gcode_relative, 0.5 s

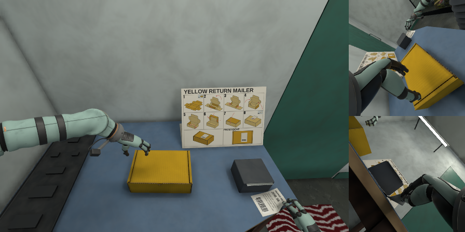R 369 -405 834, 89 10 -45, 41 28 87, 0, tips 11 37 104, 17 42 105, 1 45 105. L 503 143 955, 14 0 -99, -8 100 -1, 59, tips 13 -4 105, 17 -75 105, 3 -76 106. Base. Head 0 35. Camera 113 0 1450, 78 0 -63, 0 -100 0

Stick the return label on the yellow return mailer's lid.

T1 G91 G1 X-3.1 Y8.6 Z7.8 A-4.6 B-0.7 C0.6 S0.0
T2 G91 G1 X0.0 Y0.0 Z0.0 A0.0 B0.0 C0.0 S59.4
